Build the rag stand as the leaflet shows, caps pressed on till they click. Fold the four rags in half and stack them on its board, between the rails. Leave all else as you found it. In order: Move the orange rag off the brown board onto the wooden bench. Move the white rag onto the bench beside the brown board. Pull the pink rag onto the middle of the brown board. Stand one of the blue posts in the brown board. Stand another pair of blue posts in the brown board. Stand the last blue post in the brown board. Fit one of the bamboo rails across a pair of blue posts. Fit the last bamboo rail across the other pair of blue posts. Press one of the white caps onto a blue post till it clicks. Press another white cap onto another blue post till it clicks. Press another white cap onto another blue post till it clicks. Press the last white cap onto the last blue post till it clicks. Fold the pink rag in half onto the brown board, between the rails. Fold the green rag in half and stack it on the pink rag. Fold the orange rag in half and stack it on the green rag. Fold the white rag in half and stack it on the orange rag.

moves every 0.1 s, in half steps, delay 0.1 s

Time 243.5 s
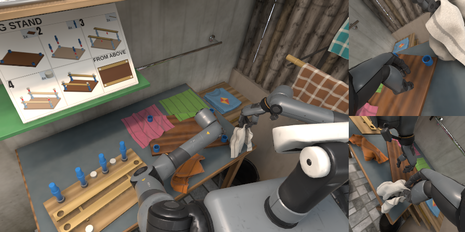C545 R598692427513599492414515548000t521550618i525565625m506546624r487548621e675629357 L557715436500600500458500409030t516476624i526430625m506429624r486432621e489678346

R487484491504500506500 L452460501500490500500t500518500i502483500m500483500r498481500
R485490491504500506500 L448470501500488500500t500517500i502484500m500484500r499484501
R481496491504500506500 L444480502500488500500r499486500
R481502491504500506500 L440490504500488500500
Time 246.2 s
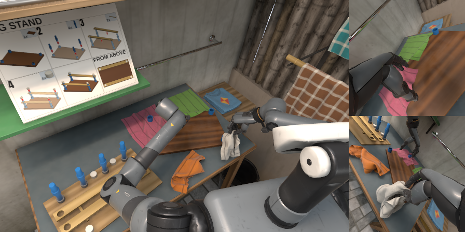C545 R584696420500600500413500549000t521550618i525565625m506546624r487548621e676633356 L509704439500600501492501400080t516502624i528406625m506405624r483405621e468676336

R496508496
R488518493
R481528489
R477536487
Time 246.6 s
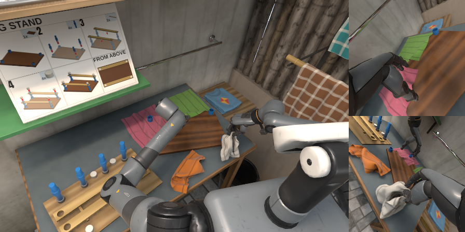C545 R583699419500600500413500549000t521550618i525565625m506546624r487548621e676635356 L509704439500600501492501400080t516502624i528406625m506405624r483405621e468676336

R475540486
R475540486
R475540484
R473540484
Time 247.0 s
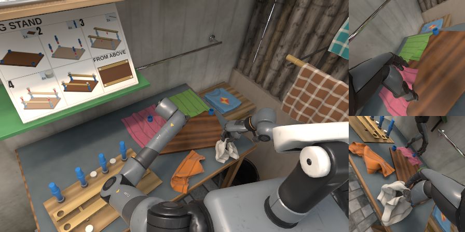C545 R577708416500600500413500549000t521550618i525565625m506546624r487548621e674642358 L509704439500600500492500400080t516502624i528406625m506405624r483405621e468676336

R473538486
R475540484
R477540485
R477538487
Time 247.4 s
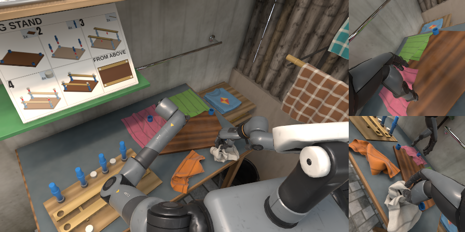C545 R571717412500600500413500549000t521550618i525565625m506546624r487548621e670652359 L509704439500600500492500400080t516502624i528406625m506405624r483405621e468676336

R479536487
R483532489
R487524491
R490516493
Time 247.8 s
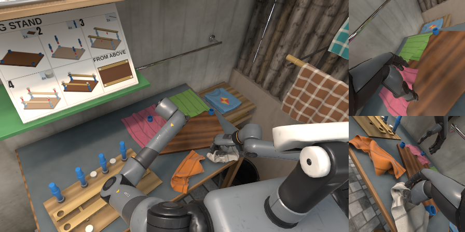C545 R567724410500600500413500549000t521550618i525565625m506546624r487548621e668657359 L509704439500600500492500400080t516502624i528406625m506405624r483405621e468676336

R496508496
hold
hold
R500500500500500498500t499512494m500493496
Rt498501499i499490497m500503499r499508501
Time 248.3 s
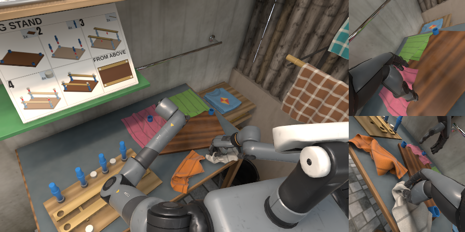C545 R566725409500600500413500549000t521550618i525565625m506546624r487548621e667659359 L509704439500600501492501400080t516502624i528406625m506405624r483405621e468676336

Rt496480505i500504500m500521503r498522501
Rt496467505i501514500m500531502r497529500
Rt495463504i502517500m500528501r498522499
Rt498474501i501511500m500516498
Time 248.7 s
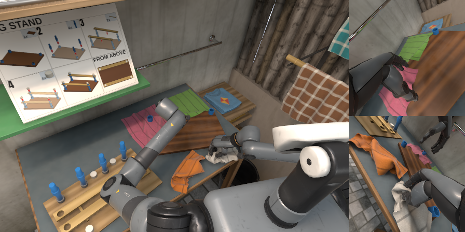C545 R566725409501600500413501549015t519535622i526569625m506563626r486568622e667659359 L509704439500600500492500400080t516502624i528406625m506405624r483405621e468676336

Rt499490500m500508499r500505499
Rt500499500m500504500
hold
hold
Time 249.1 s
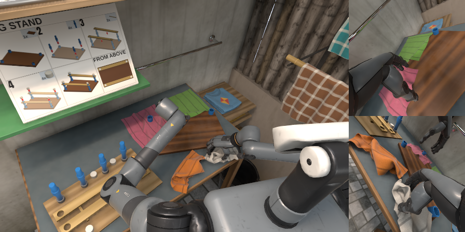C545 R566725409501600500413501549051t517512623i527580624m506580624r484580621e667659359 L509704439500600500492500400080t516502624i528406625m506405624r483405621e468676336

hold
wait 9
R500486500
R502468500
R502450502
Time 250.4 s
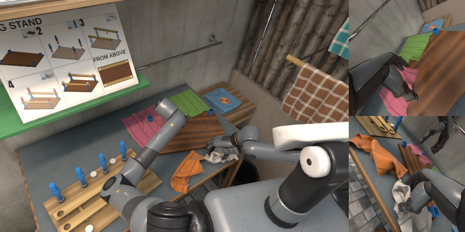C545 R566724409501600500413501549050t517513623i527580624m506580624r484580621e667659360 L509704439500600500492500400080t516502624i528406625m506405624r483405621e468676336

R502440504500500502500e511460509
R501436512500498502500
R501438522
R496446536500496500500 L500500500
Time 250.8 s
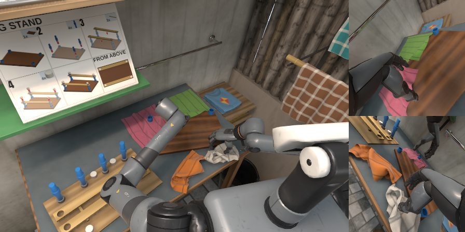C545 R567712411500600500413500549050t517513623i527580624m506581624r484580621e669651361 L509704439500600500492500400080t516502624i528406625m506405624r483405621e468676336

R493454548500494500500
R491462556500494500500
R490470558500494500500
R491476552500494500500
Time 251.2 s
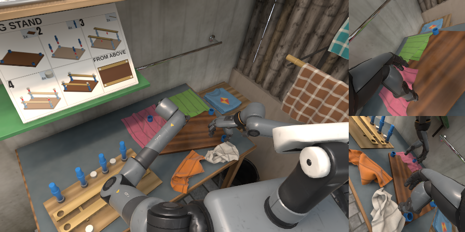C545 R566702421500600500411500545050t517513623i527580624m506581624r484580621e666646367 L509704439500600501492501400080t516502624i528406625m506405624r483405621e468676336

R493478546500494500500
R496482534
R497488524500498500500
R497494512
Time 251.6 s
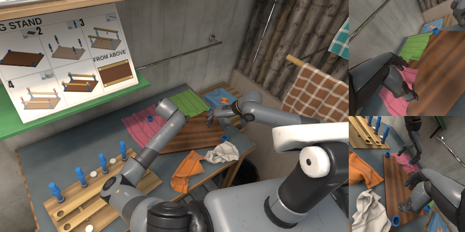C545 R564697430500600500409500542050t517513623i527580624m506581624r484580621e661646372 L509704439500600501492500400080t516502624i528406625m506405624r483405621e468676336

hold
hold
hold
R488508499500494500500t500506500i499495500m500495500r500495500 L500508500t500501500m500501500r500501500
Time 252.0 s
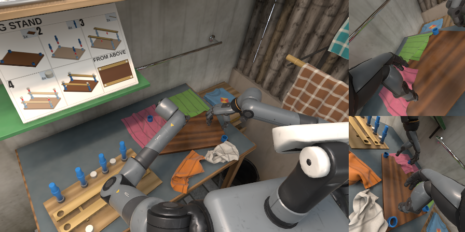C545 R564697432500600500409500541050t517513623i527580624m506581624r484580621e660646373 L509704439500600500492500400080t516502624i528406625m506405624r483405621e468676336

R474516500500488500500t500512500i499489500m500489500r501489500 L500520500t501495500i500503500m500502500
R460526503500480500500t500512500i499488500m500488500r501488500 L500534500498502500500t500499500i500501500m500501500
R450532503502476500500t500510500i499488500m500488500r501488500 L500540500498504500500t500497500i500502500m500501500
R450532503502478500500t500509500i499490500m500489500r501490500 L500538500t500501500i500499500m500499500
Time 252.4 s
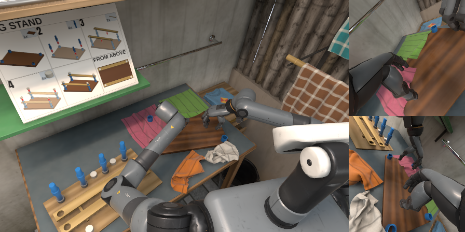C545 R557701432500600500405500531028t517525623i525569625m506569625r485569621e655648375 L509709439500600500491500400076t517500624i528407625m506407624r483406621e468677335

R456526501500480500500t500508500i500495500m500495500r500495500 L502534500500502500500
R468520500500484500500t500502500i500496500m500496500r500496500 L502526498
R478512501502490500500t500501500i500499500m500499500 L500518498
R490506499500494500500t501505499i500496499m500497499
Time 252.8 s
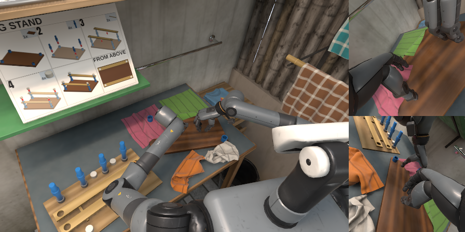C545 R549706433500600500402500517013t517532623i525561625m506561625r486561621e646652380 L509716439500600499490499401078t517500624i528407625m506406624r483406621e469679334

R496502500t500501500i500499500m500499500
Rt500503499i500497499m500499499
Rt500499500i500501500m500501500
B501500500
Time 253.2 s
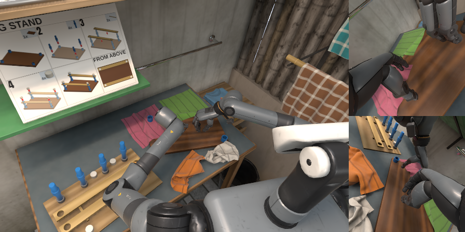C545 R548707433500600500401500516008t517535623i525558624m506559624r486560621e644653380 L509717439500600500490500401078t517500624i528407625m506406624r483406621e469679333

Rt500499501 L500500500 B508500500
B522500500
R500504504 L500504504500502500500 B537500501
B547500503
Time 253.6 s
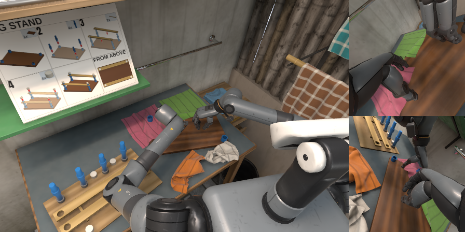C545 R547706438500600501401500516010t517533624i525560624m506560624r486560621e644653384 L509716444500600500489500401078t517500624i528407625m506406624r483406621e469679338

B551500503
B551500503
B544501502
B533501502
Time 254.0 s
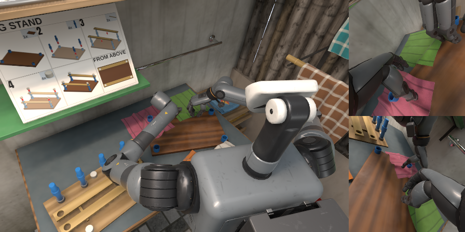C545 R542707461500600500401500516010t517534624i525560624m506560624r486560621e639653405 L503717467500600500489500401078t517500624i528407625m506406624r483406621e464679358

B519500500
hold
hold
hold
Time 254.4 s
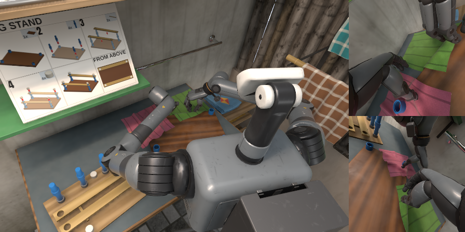C545 R539707467500600500401500515010t517534624i525560624m506560624r486560621e636653415 L501717473500600499490499401078t517500624i528406625m506406624r483406621e461679367

hold
hold
hold
hold
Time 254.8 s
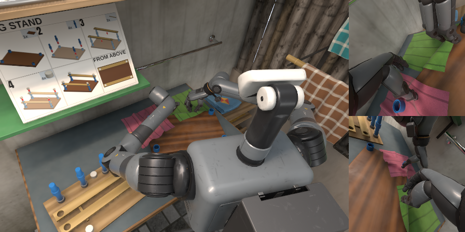C545 R540707467500600500401500515010t517534624i525560624m506560624r486560621e637653415 L501717473500600500489500401078t517500624i528406625m506406624r483406621e461679367

hold
L500498500
hold
R494502500500498500500 L496502506500502500500
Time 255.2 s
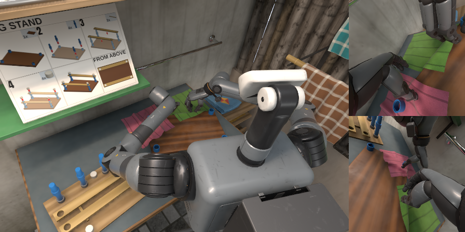C545 R540707467500600500401500515010t517534624i525560624m506560624r486560621e637653415 L501717473500600500489500401078t517500624i528406625m506406624r483406621e461679367

R484506499500494500500 L489500511500508500500
R472512498500488500500 L481498523500514500500
R458516497500484500500 L474500534500520500500
R452518497500482500500 L468502538500524500500
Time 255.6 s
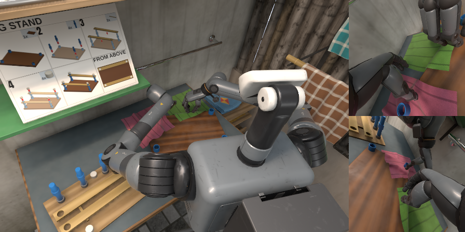C545 R536709466500600500400500509010t517534624i525560624m506560624r486560621e633654416 L499717477500600500482500402078t517500624i528407625m506406624r483406621e461678369

R452520497500480500500 L462500538500526500500
R452520497500480500500 L458502529502526500500
R450518497502480500500 L457504519502528500500
R452522495500480500500 L457510509500528500500
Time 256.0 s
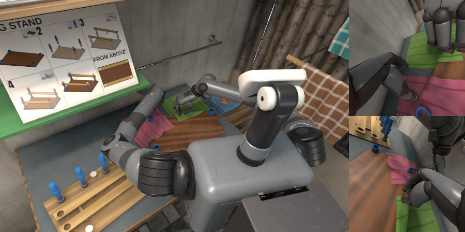C545 R525713466500600500400500494010t517534624i525560624m506560624r486560621e622656419 L490718484500600500462500407078t517500624i528406625m506406624r483406621e460671374

R454524497500482500500 L458518505500528500500
R464530498500486500500 L468528502500522500500
R480534499500492500500 L482534501500512500500
R494532500 L494532500
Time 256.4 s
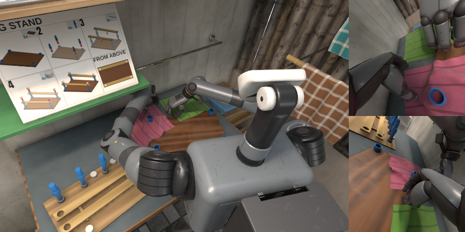C545 R516719465500600499402500482010t517534624i525560624m506560624r486560621e610658420 L482723485500600500446500416078t517500624i528406625m506406624r483406621e460668377

R500524500 L498524498
R502514500 L498516498
R500506500
hold
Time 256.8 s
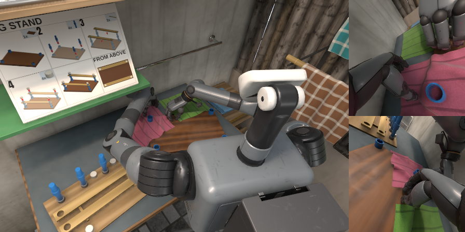C545 R516724465500600500402500482010t517534624i525560624m506560624r486560621e607660419 L482727485500600500445500416078t517500624i528406625m506406624r483406621e462669378

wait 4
L502498500
hold
hold
L500500500
hold
hold
L500502500
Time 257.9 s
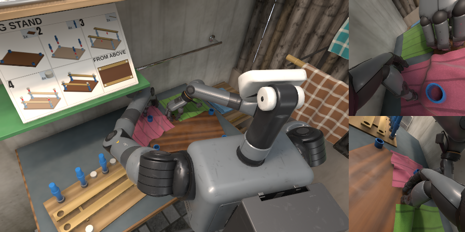C545 R516724466500600500402500482010t517534624i525560624m506560624r486560621e607660419 L482727485500600500446500416078t517500624i528406625m506406624r483406621e462669378

R500502500 L500506500
R500504500 L500508500
R500504498 L500508500
L500506500
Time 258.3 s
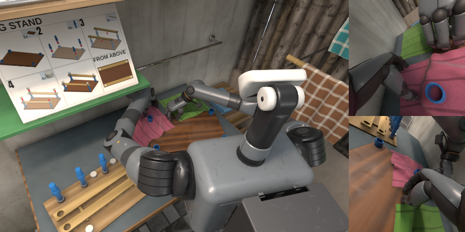C545 R516724466500600500402500482010t517534624i525560624m506560624r486560621e607660419 L482729485500600500446500416078t517500624i528406625m506406624r483406621e462669378

R500502500 L500506500t500501500m500501500r500501500
R500504500 L500508498t500496500i500502500m500502500r501506500
L500510498t500492501i500505501m500503501
R500506500 Lt500491501
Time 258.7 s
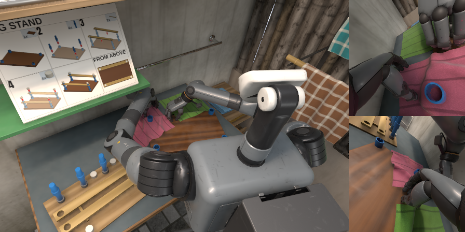C545 R516724465500600500402500482010t517534624i525560624m506560624r486560621e607660419 L482729485500600500446500416076t517499624i528407625m506406624r484410621e463669378

Lt500494500i500504500m500503500r500502500
Lt500497500i500502500
hold
Lt501498500i500501500r500501500
Lt501499500
Lt501500500i500500499
Lr500501500
Lt501498500i500502500m500502500r500502500
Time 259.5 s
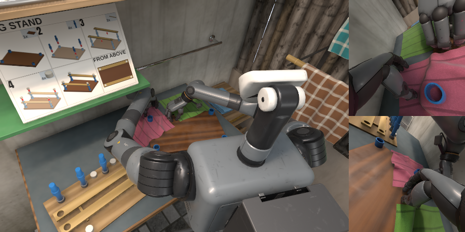C545 R516724465500600500402500482010t517534624i525560624m506560624r486560621e607660419 L482729485500600500446500416072t516497624i528410625m506408624r484413621e463669378

Rt500499500 Lt501487500i499507500m500506500
Lt501476499i499513500m500509500
Lt502468497i499517500m500512500r500501500
Lt502469495i499517499m500511499r500504500
L500512502t502472493i499517497m500512498r501509500
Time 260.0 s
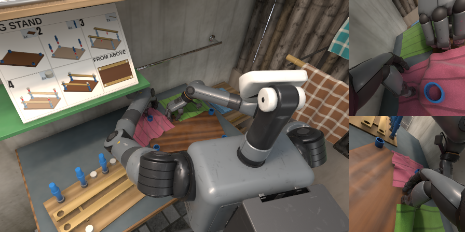C545 R516724465500600500402500482010t516533623i525560624m506560624r486560621e607660419 L482729484500600500446500416051t517485624i527420625m506416624r484415621e463669378

Lt502482493i498519496m500514498r501514500
Lt501488496i499518496m500512499r501513500
Li499514497m500510499r501511499
Lt500495499i499509498m500507499r501508499
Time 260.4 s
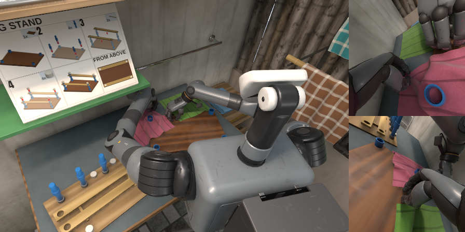C545 R516725465500600500402500482010t517534623i525560624m506560624r486560621e607660419 L483730485500600500445500416004t519455616i525437622m506432622r485429621e463669378

L496508500500500500500t500495499i499507499m500507500r501506500
Lt501494498i499508498m500506500r501506500
L496510498t501493498i499508498m500505500r500505500
Lt501492497i499509497m500505499r500505500
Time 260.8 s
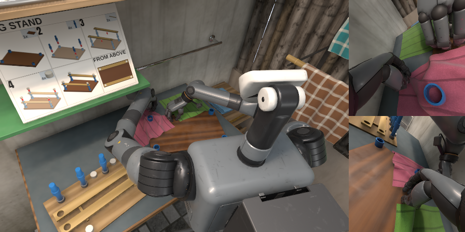C545 R516725465500600500402500482010t517534623i525560624m506560624r486560621e607660419 L483730485500600501445501416000t518452617i524443622m506440622r486438621e463669378

Lt501491496i499510497m500505499r500504500
Lt502490496i499511497r500503500
Lm500505499r500502500
Lt502489495i499512496r500502500
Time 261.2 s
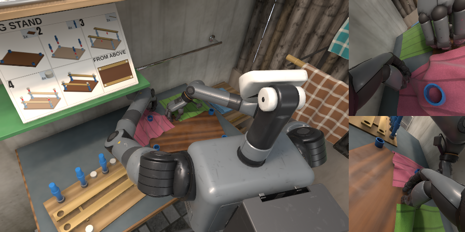C545 R516725465500600500402500482010t517534623i525560624m506560624r486560621e607660419 L483729485501600501445501416000t518452618i524444623m506443623r487444621e463669378

Lt502488495i499513496m500506499r500502500
Lm500506498r500502500
L494512498t502487494i499513495m500506498r500502500
Lt502486493i499514494m500507497r500502500
Lr500502500
L494512498
Rt501498501
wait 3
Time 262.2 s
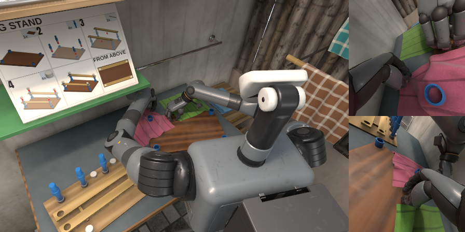C545 R516724465500600500402500482010t517534624i525560624m506560624r486560621e607660419 L483729485501600501445501416000t518452618i524444624m506445623r487448621e463669378

hold
L494510498
hold
L494512498
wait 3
Rt500498500
hold
hold
R500508500
R500514500
R500520500
R500524500
R500528500 Lt502486494
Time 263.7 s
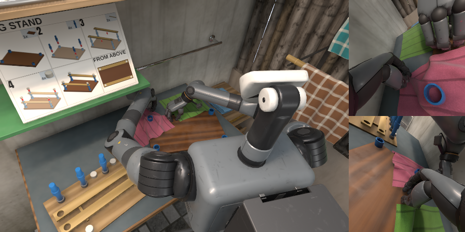C545 R516725465500600500402500482011t517533623i525560624m506560624r486560621e606661419 L483729485500600501445501416000t518451618i524444624m506446623r487448621e463669378

Rt500499500 L496512500i499515494
R502530500t500505499i500498500m500499500 Lr500501500
Rt501511497i500495498m500498499 Lt503486493i499516494m500505498
R502532500t501517495i499492497m500496498
Rm500497499 Lr500501500
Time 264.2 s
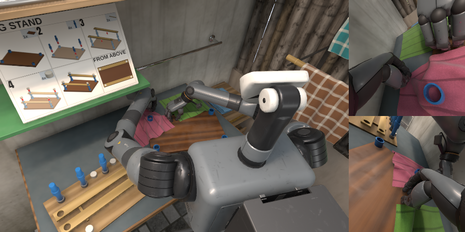C545 R516725465500600500402500482010t517533623i525559624m506560624r486560621e606661419 L483729485500600501445501416000t517451619i524444624m506448622r487449621e463669378

Rt501513496i500497499 Lt503485493i499517493m500505498
Rt501510497 Lr500501500
R490528497t499495502i501508503m500503502 Lr500501500
Rt499494503 L494514500t504484492m500504499r500501500
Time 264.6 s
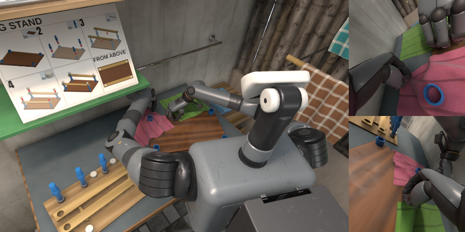C545 R517725466501600501402501482000t517538622i524552622m506557623r486560621e606661419 L483729485500600501445501416000t517451619i524445624m506450622r487449621e463669378

Rt499494502 Lr500501500
L496504504500498500500t503484492i499518493m500505498r500501500 B500500500
Rt500498501 L494502500500492500500r500501500
L496494496500486498500r500501500
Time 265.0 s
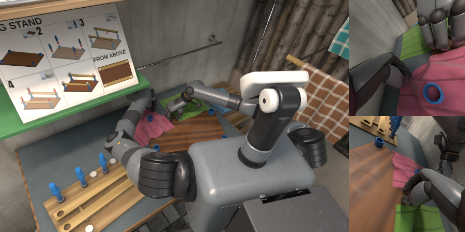C545 R515725465501600500402501482011t517532624i525560624m506560625r486560621e605660419 L482729484500600502446501416000t517451619i524444625m506450623r487451621e463670378

R504532500t499500501 L498484494502480496500t503483491i499518492r500501500
L498476494504476496500m500505498
L499476492504474498500
Rt499500500 L500478492506472498500
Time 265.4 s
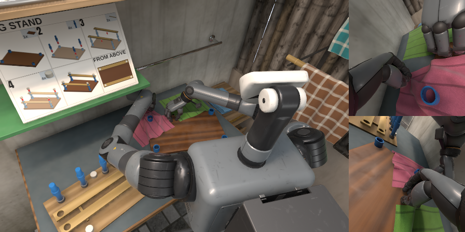C545 R515724465501600501402501482011t517532624i525560624m506560625r486560621e605660419 L482724482502600505461505408000t517451620i524445625m506450623r487452621e458673370

Rt499500500 L499484492506476498500m500505497
Rt499500500 Li498518492
hold
R498504506500500500500 L498506506r500499500
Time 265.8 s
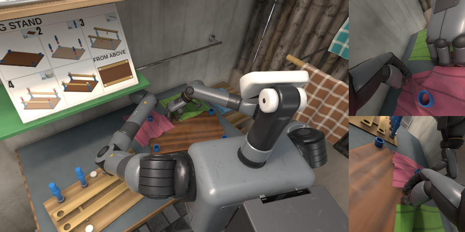C545 R515725465501600501402501482011t517533624i525560624m506560625r486560621e606660419 L482720480501600509474509404000t517451620i524445625m506450623r487452621e456676366

Lr500497500
Rt499500500
Rt500501500
hold
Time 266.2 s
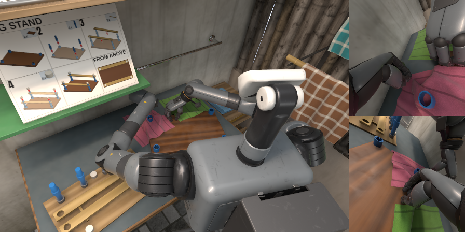C545 R515724466502600500402502482011t517532624i525560624m506560625r486560621e606660419 L482721481502600508473508404000t517451620i524445625m506451623r487450621e456676366

Rt500501499
L500498496500498500500t502491496i499510496m500497500r499493501
L501490490500494500500t500519505i501486502m500478504r498480503
Rt500502500 L499482482500490498500t497545505i503467501m500459503r497462501
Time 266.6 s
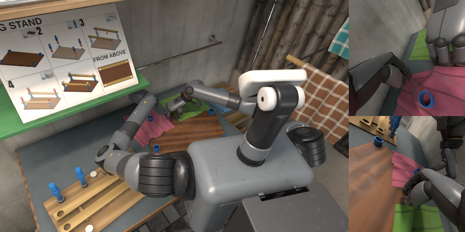C545 R515725466501600500402501482011t517532623i525560624m506560625r486560621e606660419 L482720480501600508474508404000t517451620i524444625m506448623r487445622e456676365

L500478476500488498500t498543505i504462500m500458501r497462498
L498480468500486500500t500536499
L496484466500486500500i501487498m500489498r499489498
L494492464498486500500
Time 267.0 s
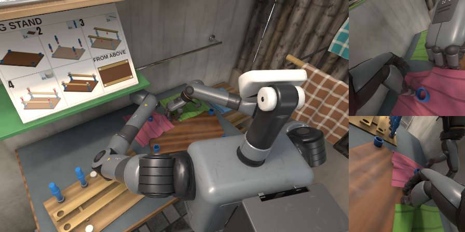C545 R515724466501600500402501482011t516533624i525560624m506560625r486560621e606660419 L482716475501600509483509402072t516495625i528407626m506406626r483406622e454678361

Rt501502499 L494498462496488500500
L492502461496488500500
L492502461496488500500
L492502461496490500500
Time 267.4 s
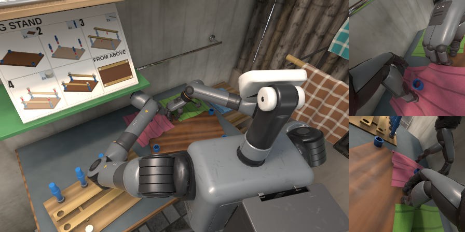C545 R515725466501600500402501482010t517533623i525560624m506560625r486560621e606660419 L481714467501600507493507401085t516504623i528403625m506402625r483402621e452680354

Rm500501500 L492502461498490500500
L494502462498490500500
Rt500501501 L492502461496488500500
Ri500501501 L492502461496488500500
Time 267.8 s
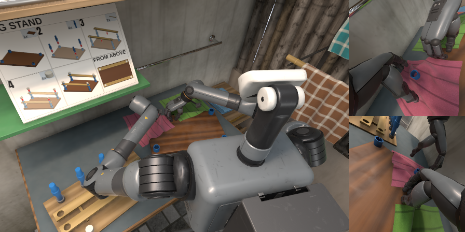C545 R515725466501600500402501482009t517534623i525560624m506560625r486560621e606660419 L479714458500600506501506400085t516504623i528403625m506402625r483402621e450682347

Rt500500501 L494502462496490500500
L492502461496490500500
L492502461496488500500
Rt500499500 L492502461496488500500
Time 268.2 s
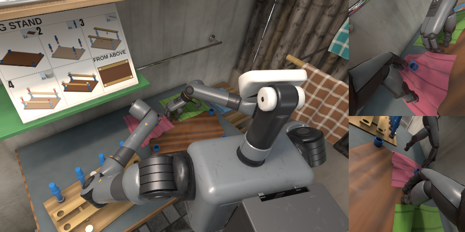C545 R515724466501600500402501482009t517535624i525560625m506560625r486560621e606660419 L477715449500600503509503401085t516504623i528403625m506402625r483402621e449684340

L492502463496490500500
Ri500501500 L492506463498490500500
Rt500498500 L492512465498490500500
L496522472496492500500
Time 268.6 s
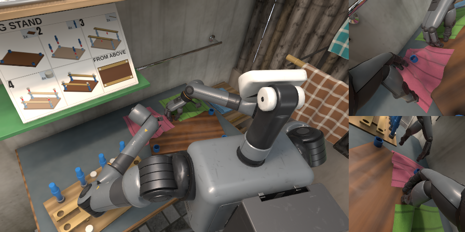C545 R515724466501600500402501482009t517535624i525560625m506560625r486560621e606660419 L476715441500600502518502402085t516504623i528403625m506402625r483402621e449685333

Ri500501500 L497532482
Rt500498500 L499536492498498502500
Ri500501500 L500534498
L500526500
